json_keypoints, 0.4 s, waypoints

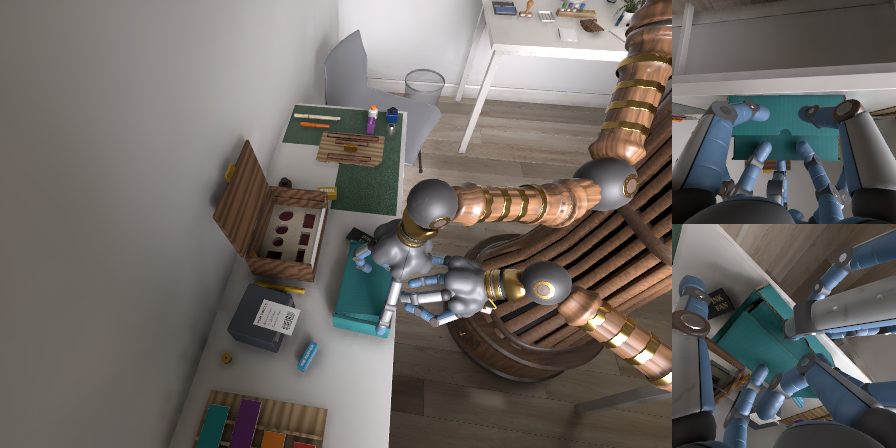R 705 117 101, 16 -7 -99, 32 95 -2, 195, tips 0 -132 169, -26 0 113, 0 132 166, -43 -6 177. L 656 147 69, 76 -33 -56, -8 81 -59, 64, tips 0 42 179, 42 0 179, 0 -42 179, -41 0 178. Base. Camera 859 462 831, -7 -57 -82, -99 15 -2
{"right": {"points": [686.0, 124.8, 219.0, 670.7, 14.4, 102.4, 739.0, 218.6, 99.1], "thumb": [0.0, -132.1, 168.7], "index": [-25.7, 0.1, 112.9], "middle": [-0.4, 132.2, 166.1], "ring": [-42.7, -5.9, 177.3]}, "left": {"points": [564.7, 187.0, 136.1, 652.2, 181.2, 44.1, 659.2, 113.6, 93.2], "thumb": [0.0, 41.6, 178.8], "index": [41.7, 0.1, 178.9], "middle": [0.0, -41.8, 179.2], "ring": [-41.1, 0.1, 178.4]}, "base": [0.0, 0.0, 0.000]}

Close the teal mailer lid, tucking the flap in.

{"right": {"points": [685.8, 124.7, 217.3, 669.5, 14.4, 100.9, 738.0, 218.6, 97.0], "thumb": [0.0, -131.3, 169.1], "index": [-25.5, 0.1, 112.9], "middle": [-0.4, 132.9, 165.6], "ring": [-50.9, 7.6, 179.8]}, "left": {"points": [559.3, 190.2, 136.4, 647.0, 180.1, 47.4, 653.2, 121.2, 90.1], "thumb": [0.0, 36.6, 178.8], "index": [36.7, 0.1, 178.9], "middle": [0.0, -35.8, 179.2], "ring": [-37.0, 0.1, 179.4]}}
